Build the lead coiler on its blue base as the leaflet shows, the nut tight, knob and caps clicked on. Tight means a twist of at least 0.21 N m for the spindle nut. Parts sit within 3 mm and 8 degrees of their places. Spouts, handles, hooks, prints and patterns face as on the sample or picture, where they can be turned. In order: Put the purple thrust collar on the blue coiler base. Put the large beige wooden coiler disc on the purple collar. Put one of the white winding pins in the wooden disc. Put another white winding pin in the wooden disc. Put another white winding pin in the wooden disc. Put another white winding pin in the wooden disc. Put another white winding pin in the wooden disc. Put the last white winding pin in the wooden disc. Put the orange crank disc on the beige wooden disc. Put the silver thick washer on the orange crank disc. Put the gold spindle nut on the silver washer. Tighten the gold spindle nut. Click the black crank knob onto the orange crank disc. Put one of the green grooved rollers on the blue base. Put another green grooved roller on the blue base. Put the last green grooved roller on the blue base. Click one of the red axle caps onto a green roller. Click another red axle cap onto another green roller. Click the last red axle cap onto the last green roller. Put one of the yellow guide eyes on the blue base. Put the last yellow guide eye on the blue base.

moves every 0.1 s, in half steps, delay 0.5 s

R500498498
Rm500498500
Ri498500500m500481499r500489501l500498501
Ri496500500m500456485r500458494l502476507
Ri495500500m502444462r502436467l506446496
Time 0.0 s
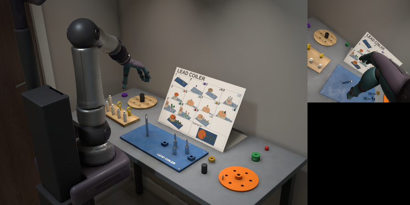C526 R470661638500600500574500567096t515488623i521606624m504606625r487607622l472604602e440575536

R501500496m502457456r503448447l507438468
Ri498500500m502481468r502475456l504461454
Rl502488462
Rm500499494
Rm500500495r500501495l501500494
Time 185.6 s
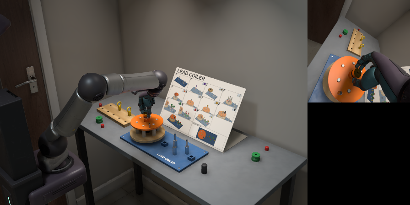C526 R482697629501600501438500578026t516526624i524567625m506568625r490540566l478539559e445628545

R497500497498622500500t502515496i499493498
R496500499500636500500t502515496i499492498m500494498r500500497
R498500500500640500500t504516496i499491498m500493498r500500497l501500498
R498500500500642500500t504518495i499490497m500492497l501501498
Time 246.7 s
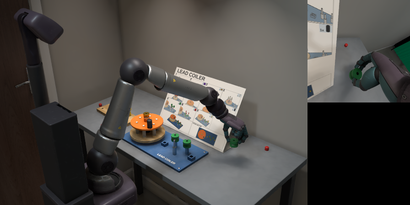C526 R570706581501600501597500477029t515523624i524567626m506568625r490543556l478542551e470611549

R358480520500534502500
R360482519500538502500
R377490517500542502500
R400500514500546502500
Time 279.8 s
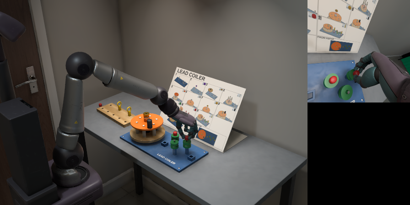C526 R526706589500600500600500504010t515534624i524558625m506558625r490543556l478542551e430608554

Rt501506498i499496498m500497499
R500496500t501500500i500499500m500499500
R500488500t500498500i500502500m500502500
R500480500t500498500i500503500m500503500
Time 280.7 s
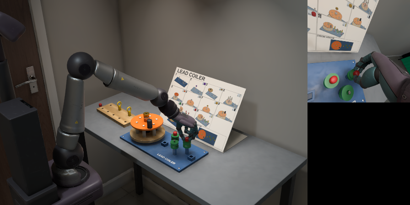C526 R526707589500600500600500504013t514531624i525559626m506560625r490543556l478542551e430608555

R499498498t501504500i499495500m500495500r500499509l501498508
Ri499495500l500499506
Ri500495500m500495500
Rt500503500i500495500m500495500
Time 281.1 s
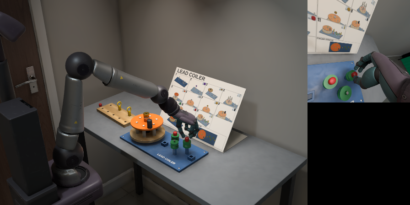C526 R526704589500600500600500504016t514531624i525562625m506562625r490542557l478541552e429608554

Rt499503500i500495500m500495500
Rt499503500i500495500m500495500
Rt500503501i500495500m500496500
Rt500504500
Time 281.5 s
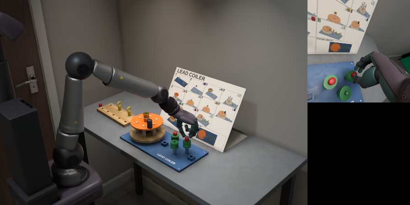C526 R526704589500600500600500504009t515534624i524558625m506558625r490541566l479539560e429608554

Rt500504500
R499502498t500503499i499498499m500498499
R499506498t501508497i499496498m499496498r500500498l500500498
R499512498t502514495i498493497m499493496r500500497l501500497
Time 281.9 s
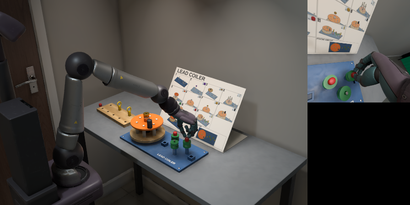C526 R526704589500600500600500504000t515538624i524553626m507553625r490541566l479539560e429608554

R498518500t501506498i499497499m499497499
R496526499i499496499m500497499r500500497l501501497
R497532497500500502500t501506498r499500497
R497532497
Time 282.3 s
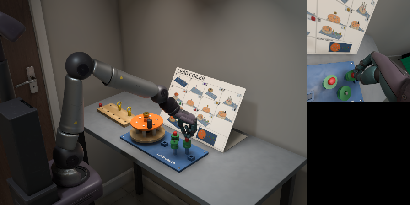C526 R526704589500600500600500504000t515540624i524550625m507551625r490541566l479539560e429608554

Rl500500499
hold
R499528498500500502500
hold
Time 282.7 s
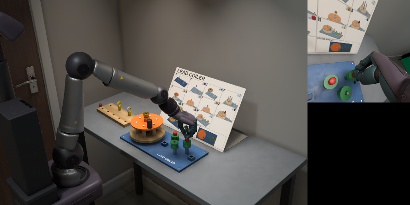C526 R526706590501600500600499504000t515540624i523549625m506547623r491541563l479539556e430608555

hold
R499514498
R500500498m500500501l500500501
R500494498t501503499i500501500m500503502r500500501
R499492498t500496500i500508501m500510502r500500502l500500503
Rt500491501i500513501m500515502r501499503
R497498497t500490501i501513501r500499503
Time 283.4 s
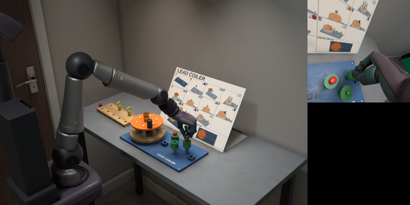C526 R526706589501600500600499505000t515540624i524548625m506547623r490540561l479540555e430608554

R497512497i500508499r500500502l500500502
R497524497t500507500i500493499m500495500r500501502l501499502
R498524500t500508500i500493500m500495500
R500516498i500495500m500494500
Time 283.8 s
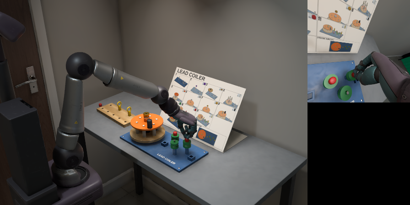C526 R526705589500600500600500504000t515539624i524552626m506553624r490540563l478540557e429608554

R499510498t501508497i499499499m500498499
Rt502516494i498496497m500495497r500500498l500500498
Rt503524490i498493496m500492495r500500497
Ri498492497m500491496l501500497
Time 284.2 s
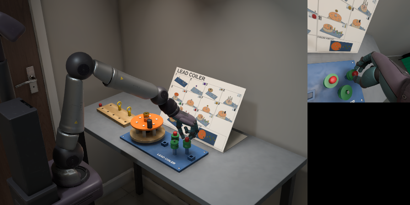C526 R526707589500600500600500505011t515534625i524559626m506560626r490540565l479539559e430608555

Rr500500497l501501497
Rr500500497
R500500498i498491497l500500497
R500496498r500500497l500500498
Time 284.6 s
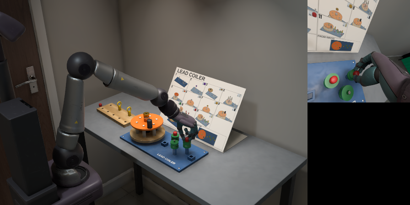C526 R526708589500600500600500505009t515534625i524558625m506559625r490540564l479539558e430608555

hold
R500496498t503522492m499490496r500501497l500501498
hold
hold
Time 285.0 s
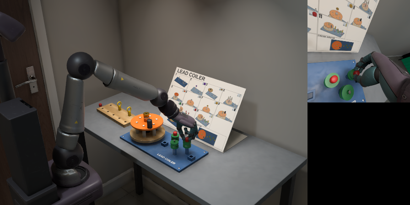C526 R526708589500600500600500505009t515535624i524558625m506560625r490540561l479540555e430608555

Rt501511497i499496499m500495498
Rt500500499i500501500m501500500r500499501l500500501
Rt500498500i500502500m501503500
Rt500496500i500504500m500505500
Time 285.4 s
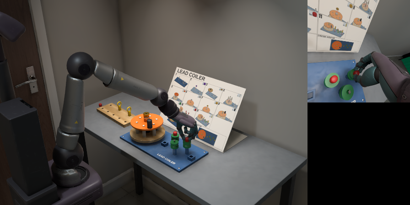C526 R526707589500600500600500505009t515535625i524558625m505560625r491541558l479540553e430608555

R499500498t500493500i500508500m500508500r500500502l500500502
Rt500493500m500506500r500500503l500500503
Rt500496500m500502500r500499504l500500503
Ri500501500l500500503
R499488498t500498500i500503500m500502500
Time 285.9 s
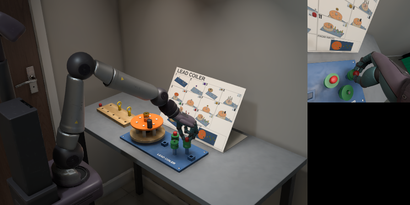C526 R526707589500600500600500504016t515531625i524561625m506563625r491540559l479540553e430608555

R498470500r499500502l500500502
R489450512500494500500
R470434534500488500500
R449432560500482500500r500501502l500499501
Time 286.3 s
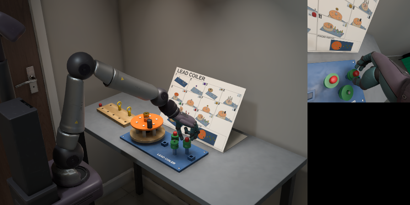C526 R526707589500600500600500504026t515526625i524567626m506567625r491539562l478540557e430608555

R430440582500482500500
R418456596500484500500l501499501
R412468603500488500500
R410476606500488500500
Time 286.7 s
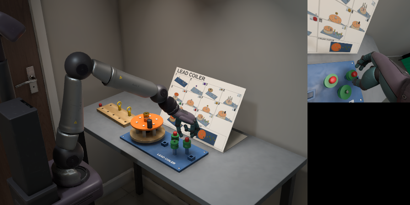C526 R523700592500600500600500508031t514524625i524570626m506570625r490539564l478540559e427607553

R410480606500490500500
R410486606500490500500
R410488606502492500500
R410492606501492502500
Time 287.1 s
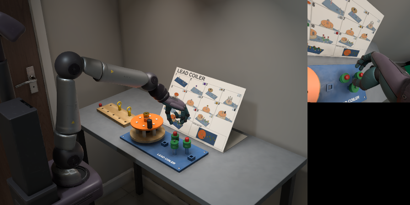C526 R512693606500600500599500516031t514524625i524570626m506570625r490540566l479539560e419606550

R412492607501492502500
R410494606500492500500
R412494607500494500500e520508539
R410496606500494500500
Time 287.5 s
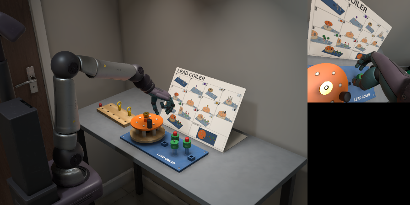C526 R495690626500600500598500522031t514524625i524570626m506570625r490540566l479539560e417606551

R410496606500494500500
R410498606502494500500
R410500606502494500500
R410502606502494500500
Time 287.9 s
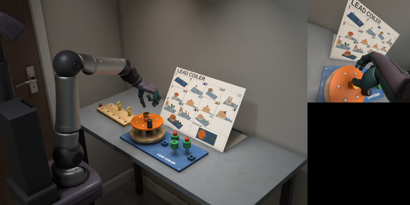C526 R480689644500600500597500526031t514524625i524570626m506570625r490540566l479539560e419606557

R410502606500492500500
R410504606500492500500
R410506604500492500500
R410510604502492500500
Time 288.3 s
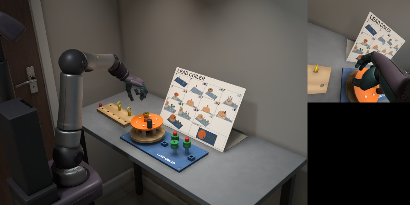C526 R465689662500600500596500529031t514524625i524570626m506570625r490540566l479539560e422609566

R412514605502492500500
R412518605502490500500
R412522603500490500500
R412528603500490500500e476572593
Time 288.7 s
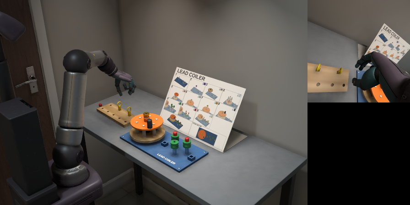C526 R452690677500600500594500533031t514524625i524570626m506570625r490540566l479539560e422614580

R413534601500490500500e472580594
R415546599502488500500e467588591
R419556594502486500500e460594585
R427572586502484500500e460598577
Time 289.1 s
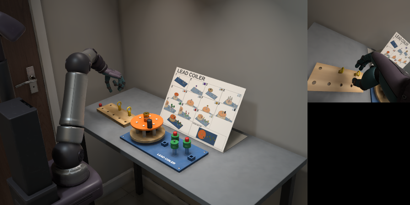C526 R437692695500600500593500538031t514524625i524570626m506570625r490540566l479539560e419623595

R436588573502482500500e466594566
R452594555502484500500
R470584532502486500500
R487560513502490500500
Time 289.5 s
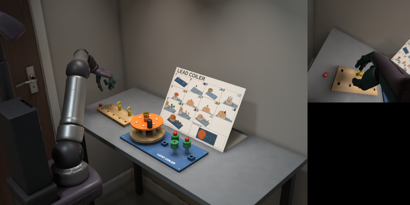C526 R422700712500600499590500544031t514524625i524570626m506570625r490540566l479539560e413637610

R495532503
hold
R500502498
hold
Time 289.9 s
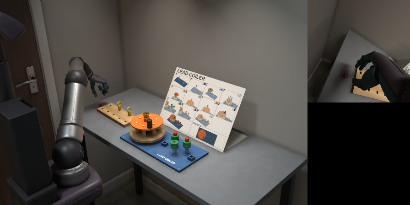C526 R413716723500600500585500552031t514524625i524570626m506570625r490540566l479539560e408650619

hold
hold
hold
hold
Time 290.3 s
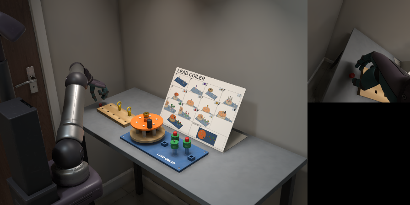C526 R413719723500600500584500554031t514524625i524570626m506570625r490540566l479539560e408651620

R501496496
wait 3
R501518494
R501536494t501506500i500494500m500495500
R501548494
R501546496500500498500t500506500i500494500m500495500
R499530496t500505500i500494500m500494500
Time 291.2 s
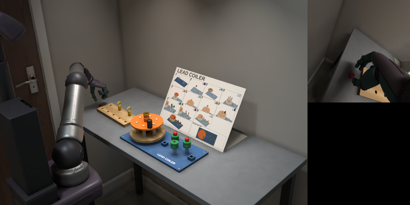C526 R413719723500600500584500554031t514524625i524570626m506570625r490540566l479539560e409651620

Rt500505500i500494500m500495500
Rt500505500i500494500m500494500
Ri500498500m500494500
Rt500500499m500494499
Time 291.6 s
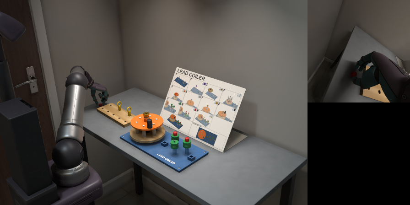C526 R413725723500600500584500554020t515530625i524564626m506565626r490540566l479539560e409653620

Rt501506498i499496499m500498499
Rt501512496i498493498m500497498r500500498l500500498
Rt501515496r500500497
Rt501513497m500496498l501500497
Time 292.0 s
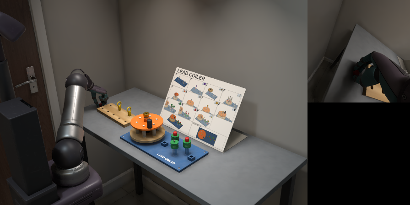C526 R413727723500600500584499554012t515532625i524560626m506559626r490540566l479539560e408653621

Rr500500497
Ri499493497m500495497r500500497l501501497
Rt501512496
R500488498t501513496r500500497l500500498
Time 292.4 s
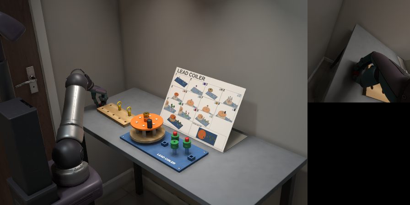C526 R413727723500600500584500554010t515534624i524559626m506559626r490540564l479539558e408653621

R500472498l500500498
R504442493i498492498r500501497l500500498
R508410485t502513496l500501498
R519388472t502514496m500494498r500501498l500501498
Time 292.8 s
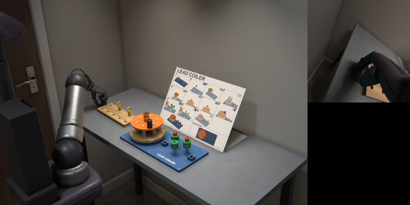C526 R413727723500600500584500554010t515534625i524559626m506559625r490540561l479540555e408653621

R529380455r500501498
R544386436t502514495l500501499e536416441
R555396421
R564410408t502515495i498491497m499493497r499502499
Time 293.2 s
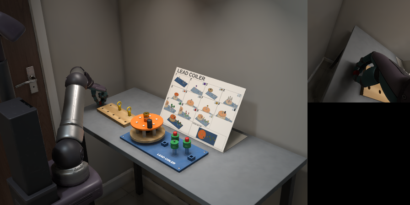C526 R413720722501600500584499554010t515534625i524559626m506559625r490541558l479540553e409650619

R571426399
R574440392
R577452389498502501500
R580460385
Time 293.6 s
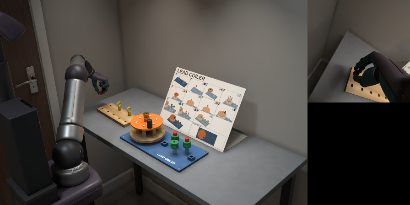C526 R420701714500600500584499554010t515534624i524559626m507559626r490541556l478541551e414636609

R582468386
R583474384
R583478382
R583484382
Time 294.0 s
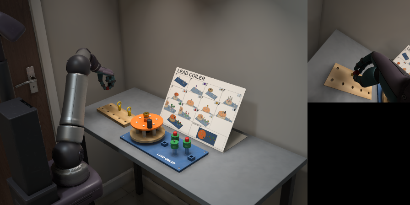C526 R432691697500600501584499554010t515534624i524559626m506559625r490543556l478542551e420621593

R583488382
R583492382
R583494382
R581496381
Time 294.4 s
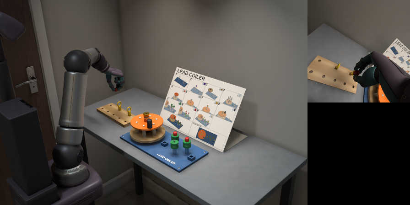C526 R448686676500600500584500554010t515534624i524559626m506559625r490543556l478542551e422612575

R583498382
R583500382
R583502382
R583502380
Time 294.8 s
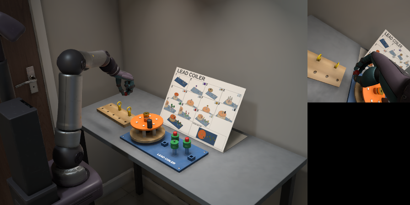C526 R460685660500600500584500554010t515534624i524559626m506558625r490543556l478542551e419607559

R583504382
R583506382
R583510382
R583514382
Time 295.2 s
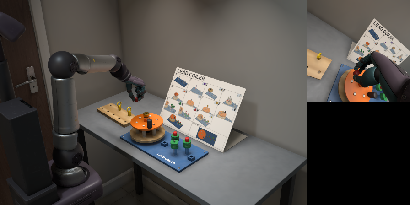C526 R474685641500600500584500554010t515534624i524559626m506558625r490543556l478542551e414605548

R581518381
R581524383
R580530385
R576544393
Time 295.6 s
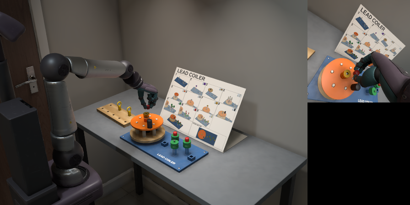C526 R488686621500600500584500554010t515534624i524559626m506558625r490543556l478542551e409605543

R570560401
R553568424
R532568452
R514552476
